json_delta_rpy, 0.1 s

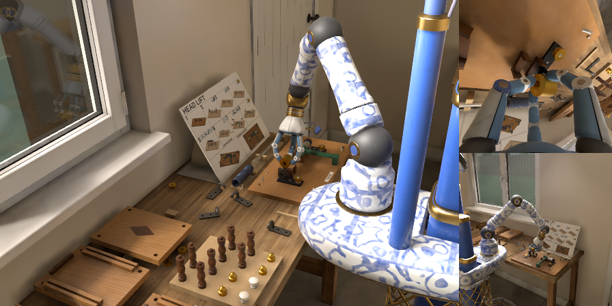R 375 -218 78, -2 45 -89, -5 89 45, 25, tips 0 -8 145, 25 15 146, -22 8 145. Base. Camera -153 1141 893, 43 -77 -47, -88 -46 -5

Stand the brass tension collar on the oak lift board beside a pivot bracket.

{"arm": {"position": {"x": -0.9, "y": 0.1, "z": -1.9}, "grip": 0.07}}
